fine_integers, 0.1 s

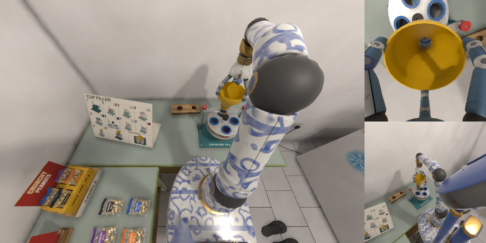R 488 -93 341, -2 0 -100, 77 64 -1, 131, tips 0 -74 148, 63 36 148, -64 36 148. Base. Camera 12 152 758, 57 0 -82, 1 -100 0
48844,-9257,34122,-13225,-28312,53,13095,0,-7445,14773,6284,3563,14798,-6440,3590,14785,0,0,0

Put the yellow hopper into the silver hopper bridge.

48651,-9165,33700,-13241,-28345,177,11624,0,-6631,14955,5392,3004,14997,-5385,2750,15066,3,-7,0
